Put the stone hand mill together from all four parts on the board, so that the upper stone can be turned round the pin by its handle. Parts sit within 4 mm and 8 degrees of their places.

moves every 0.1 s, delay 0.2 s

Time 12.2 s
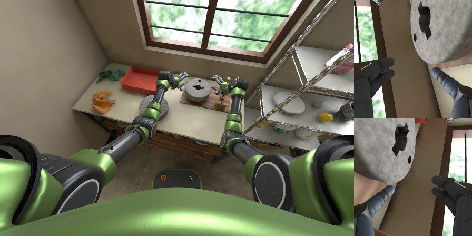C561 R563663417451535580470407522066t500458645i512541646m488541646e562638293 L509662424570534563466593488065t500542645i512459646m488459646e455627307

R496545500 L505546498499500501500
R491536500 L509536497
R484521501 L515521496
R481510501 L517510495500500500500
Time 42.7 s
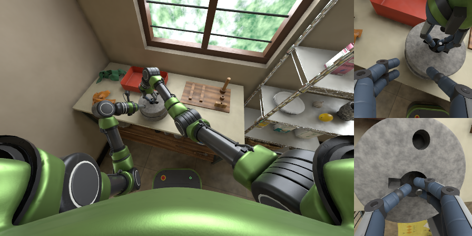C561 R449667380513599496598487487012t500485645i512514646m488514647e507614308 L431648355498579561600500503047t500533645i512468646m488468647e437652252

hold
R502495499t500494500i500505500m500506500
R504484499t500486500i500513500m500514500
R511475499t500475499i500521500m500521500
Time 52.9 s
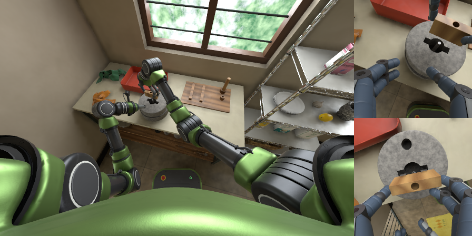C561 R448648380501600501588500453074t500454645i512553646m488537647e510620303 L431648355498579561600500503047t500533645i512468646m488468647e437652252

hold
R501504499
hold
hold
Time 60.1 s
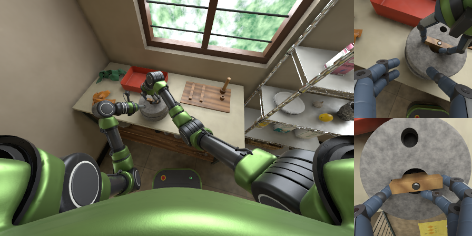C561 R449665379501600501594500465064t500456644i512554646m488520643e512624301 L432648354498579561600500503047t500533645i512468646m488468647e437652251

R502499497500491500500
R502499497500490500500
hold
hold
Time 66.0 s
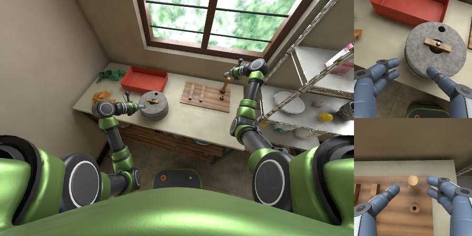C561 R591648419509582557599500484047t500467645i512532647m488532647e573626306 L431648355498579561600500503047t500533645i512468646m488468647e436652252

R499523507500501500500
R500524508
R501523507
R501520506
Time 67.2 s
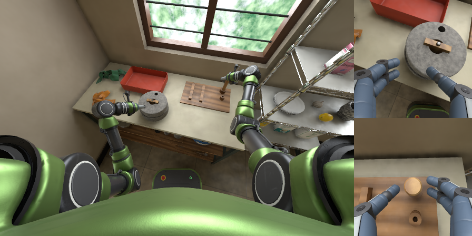C561 R591661423510582556598500483044t500469645i512530647m488530647e573624308 L431648355498579561600500503047t500533645i512468646m488468647e436652252

Rt500502500i500498500m500498500
Rt500505499i500496499m500496499
Rt500509497i500493498m500493498
Rt500514495i500489496m500489496
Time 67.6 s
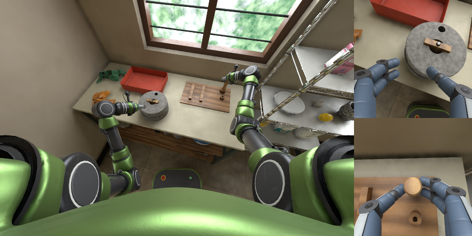C561 R591661423510582556598500483022t500480645i512519647m488520647e573624308 L431648355498579561600500503047t500533645i512468646m488468647e436652252

R500497499m500490497
R500492499m500490497
R500485499
R499478499
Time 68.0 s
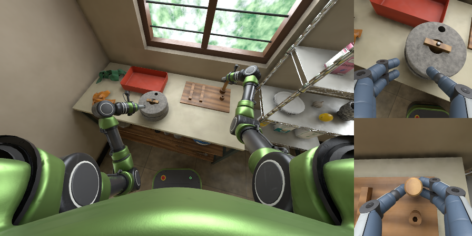C561 R591661423510582556598500483018t500483645i512517646m488518646e573624308 L431648355498579561600500503047t500533645i512468646m488468647e436652252

R499473499
R499469499
R499468499
R500472499
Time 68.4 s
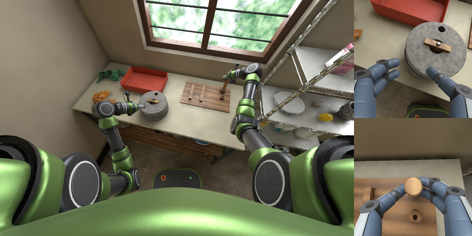C561 R591655423510582556598500483018t500483645i512517646m488518646e573623309 L431648355498579561600500503047t500533645i512468646m488468647e436652252

R500478499
R500486499
hold
hold
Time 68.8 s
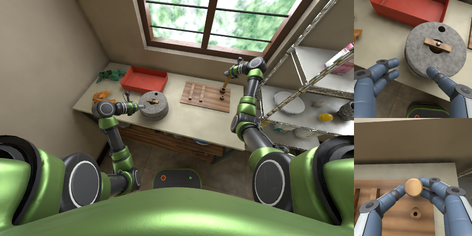C561 R591647423510582556598500483017t500483645i512517646m488518646e574622310 L431648355498579561600500503047t500533645i512468646m488468647e436652252

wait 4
R499499499
R498499499
hold
hold
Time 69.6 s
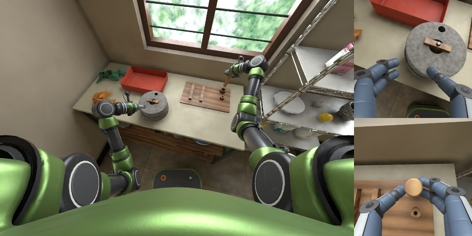C561 R591646423510582556598500483017t500483645i512517646m488518646e574622310 L431648355498579561600500503047t500533645i512468646m488468647e436652252

hold
hold
R487497496500499500500
R473495493500498500500
R454493490500496499500
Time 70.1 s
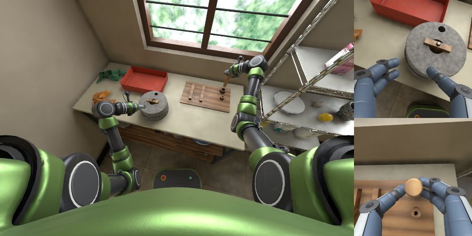C561 R590646423510582556599500483017t500483645i512517646m488518646e573622310 L431648355498579561600500503047t500533645i512468646m488468647e436652252

R440491487500494499500
R431490486499494500500
R427490485499493500500
R426489485499493500500
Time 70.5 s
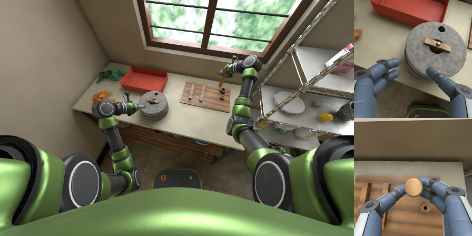C561 R575644420508582557599499488017t500483645i512517646m488518646e566627307 L431648355498579561600500503047t500533645i512468646m488468647e436652252

R426489484499493500500
R426489484499493500500
R426490484499493500500
R426490484499494500500
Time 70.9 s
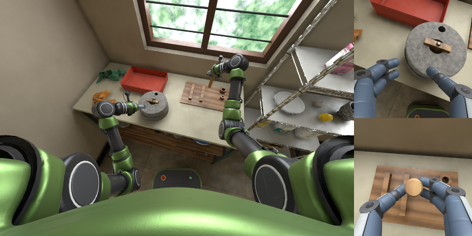C561 R552641416504583556600499495017t500483645i512517646m488518646e557630305 L431648355498579561600500503047t500533645i512468646m488468647e437652252

R426490484499494500500
R427489484499493500500
R427489485499493500500
R427489484499493500500
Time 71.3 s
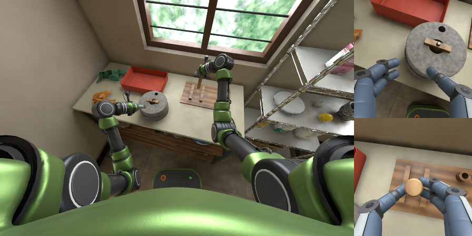C561 R527638411500583555600499502017t500483645i512517646m488518646e548632304 L431648355498579561600500503047t500533645i512468646m488468647e437652252

R426489485499493500500
R426489484499493501500
R426489484499493501500
R427490484499493500500
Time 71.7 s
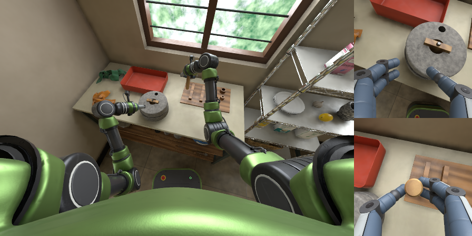C561 R507635407497584554600498509017t500483645i512517646m488518646e539631304 L431648355498579561600500503047t500533645i512468646m488468647e437652252

R427490484499493500500
R427490485499493500500
R427489485499493500500
R428490484499494500500
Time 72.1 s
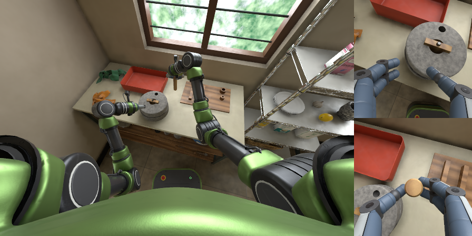C561 R482632402492585553599499517017t500483645i512517646m488518646e530628305 L431648355498579561600500503047t500533645i512468646m488468647e437652252

R431490485499494500500
R439496486499495501500
R450502488499495501500
R467512492
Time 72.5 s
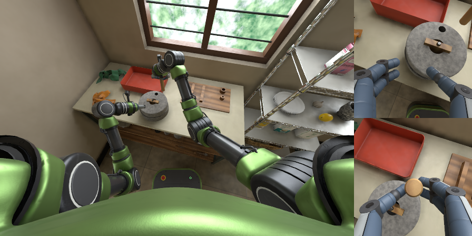C561 R461630398489585551597499522017t500483645i512517646m488518646e520624306 L431648355498579561600500503047t500533645i512468646m488468647e437652252

R482517495
R493516497
hold
hold
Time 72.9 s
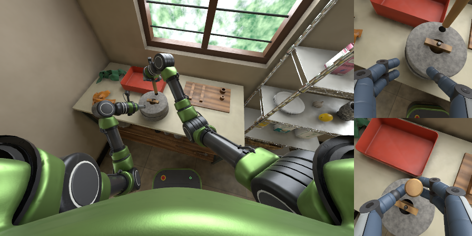C561 R455635396488586550597499525017t500483645i512517646m488518646e517624304 L431648355498579561600500503047t500533645i512468646m488468647e437652252

hold
hold
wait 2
R503499500
hold
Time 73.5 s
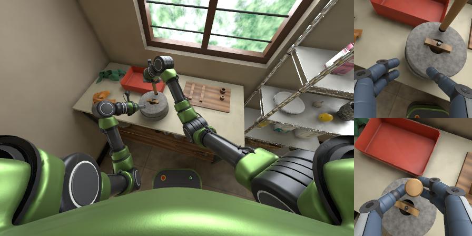C561 R455636396488586550597499525017t500483645i512517646m488518646e517624304 L431648355498579561600500503047t500533645i512468646m488468647e437652252

hold
R502499499
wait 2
R501500499500500499500
R501502499
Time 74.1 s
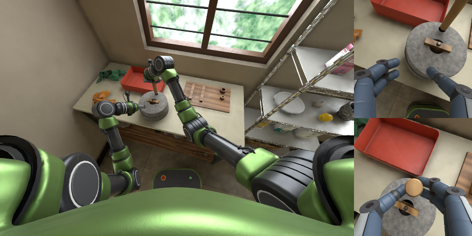C561 R455636397488586550597499525017t500483645i512517646m488518646e517624304 L431648355498579561600500503047t500533645i512468646m488468647e437652252

R500505500
R500506500501500499500
R501507500
R501507499
R501507499
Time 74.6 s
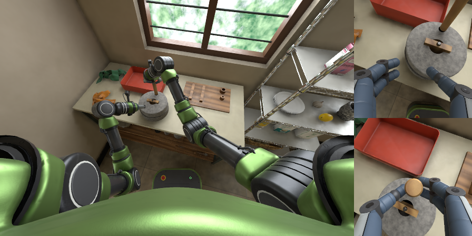C561 R455637397489586550597498525017t500483645i512517646m488518646e517624304 L431648355498579561600500503047t500533645i512468646m488468647e437652252

R501507499
R501508499
R501507499
R501507499
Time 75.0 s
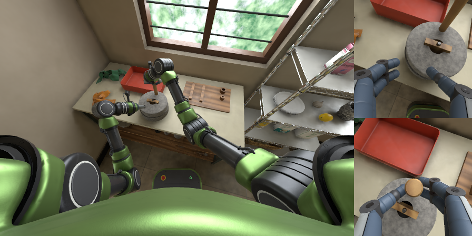C561 R455640397489585551597498525017t500483645i512517646m488518646e517625303 L431648355498579561600500503047t500533645i512468646m488468647e437652252

R501507499
R501507499
R501507499
R501507499
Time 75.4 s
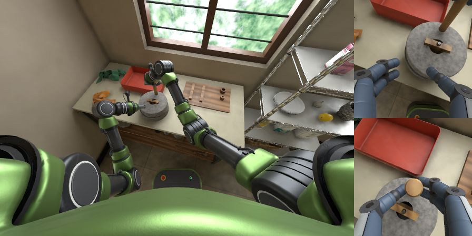C561 R455643397489585551597498525017t500483645i512517646m488518646e517626302 L431648355498579561600500503047t500533645i512468646m488468647e437652252

R501507499
R501507499
R501506499
hold
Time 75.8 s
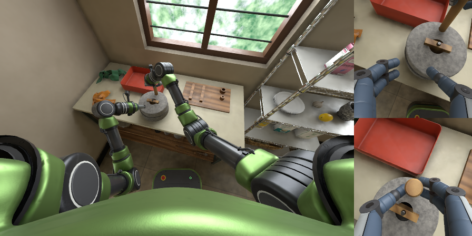C561 R455645397489585551597498525017t500483645i512517646m488518646e518626302 L431648355498579561600500503047t500533645i512468646m488468647e437652252

R501502498
hold
R501499499
hold
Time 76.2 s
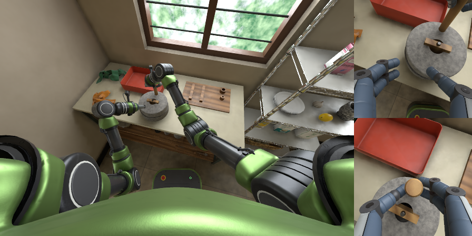C561 R455646397489585551597498525017t500483645i512517646m488518646e518627302 L431648355498579561600500503047t500533645i512468646m488468647e437652252

hold
hold
hold
hold
Rt500509497i500491497m500491497
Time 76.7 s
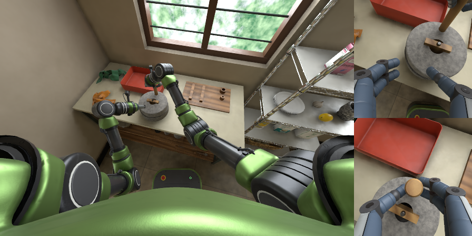C561 R455646397489585551597498525020t500481645i512518646m488519646e518626302 L431648355498579561600500503047t500533645i512468646m488468647e437652252

Rt500504499i500496499m500496499
Rt500499500i500501500m500501500
Rt500498500i500502500m500502500
Rt500497500i500503500m500503500
Rt500496500i500504500m500504500
Rt500494500i500505500m500506500
Rm500504500
Ri500503500
Rm500501500
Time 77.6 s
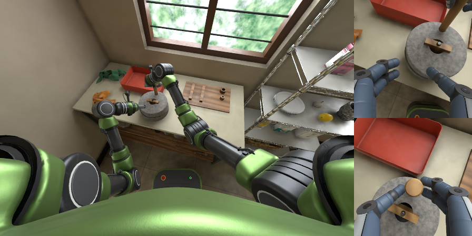C561 R455646397489585551597498525031t500476645i512524646m488524646e518626302 L431648355498579561600500503047t500533645i512468646m488468647e437652252

Rt500497500i500503500m500503500
R502491496t500494500i500505500m500506500
R503481493i500505500m500505500
R504469486
R505460479
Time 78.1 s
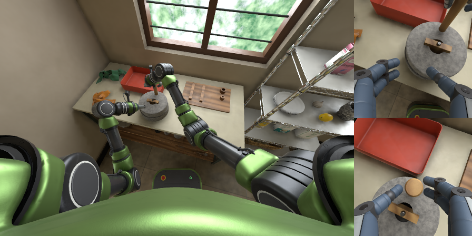C561 R455645397489585551597498525040t500471645i512528647m488528646e518626302 L431648355498579561600500503047t500533645i512468646m488468647e437652252

R508460466
R510464455
R512470447
R513474444
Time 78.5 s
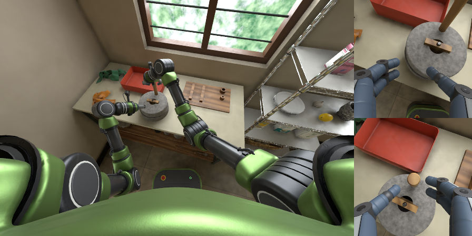C561 R456634390489585551597498525044t500469645i512530647m488530646e518628299 L431648355498579561600500503047t500533645i512468646m488468647e437652252

R512479451
R510485461
R506490475
hold
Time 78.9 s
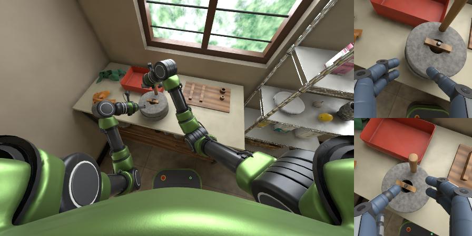C561 R460626375489585551597498525044t500469645i512530647m488530646e519633293 L431648355498579561600500503047t500533645i512468646m488468647e437652252

hold
hold
hold
hold
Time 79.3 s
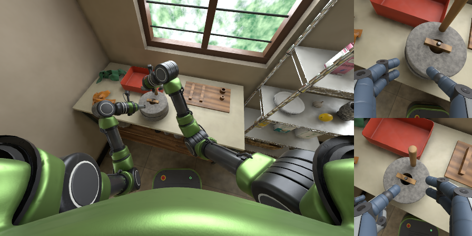C561 R461625370489585551597498525044t500469645i512530647m488530646e519634292 L431648355498579561600500503047t500533645i512468646m488468647e437652252

hold
hold
hold
hold
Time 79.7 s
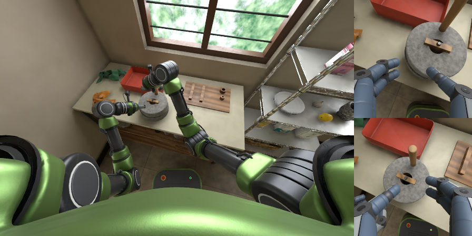C561 R461625370489585551597498525044t500469645i512530647m488530646e519634292 L431648355498579561600500503047t500533645i512468646m488468647e437652252

hold
hold
hold
hold
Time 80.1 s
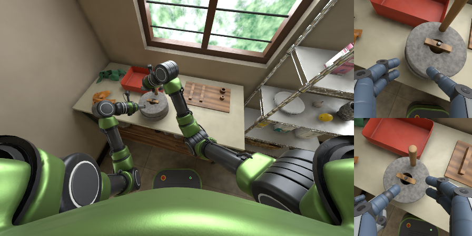C561 R461625370489585551597498525044t500469645i512530647m488530646e519634292 L431648355498579561600500503047t500533645i512468646m488468647e437652252

done
